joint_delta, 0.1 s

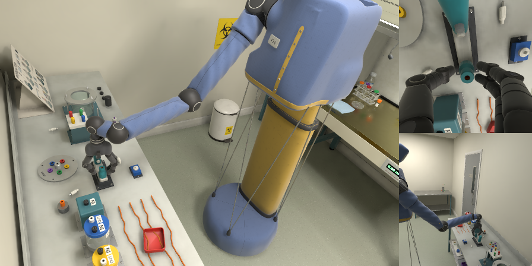R joints 38 0 -15 58 58 -102 153, 929 -202 85, -2 1 -100, -94 33 2, 45, tips 0 -34 177, 15 33 178, -15 33 178. Torso joints 927. Base. Camera 1231 767 1137, -52 -58 -62, -81 57 14

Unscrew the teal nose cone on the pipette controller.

R498493510491500517494499t500500500i500500500m500500500 B500500500
